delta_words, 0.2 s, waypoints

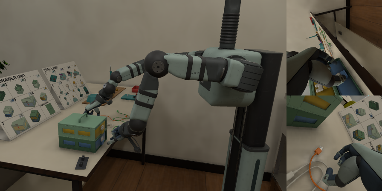R -267 484 1166, 0 100 0, -98 0 -21, 15, tips 14 20 90, 14 59 91, 5 36 63, -8 34 55. L -129 485 937, -78 62 12, -16 -1 -99, 19, tips 12 -18 104, 13 -62 106, 6 -37 62, -9 -34 55. Base. Camera 1323, 1 27 96, 100 -4 0

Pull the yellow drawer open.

R right 0 close 1t500500500i500500500m500500500r500500500 L left 2 up 16 away 1 close 1t500500500i500500500m500500500r500500499 B500500500
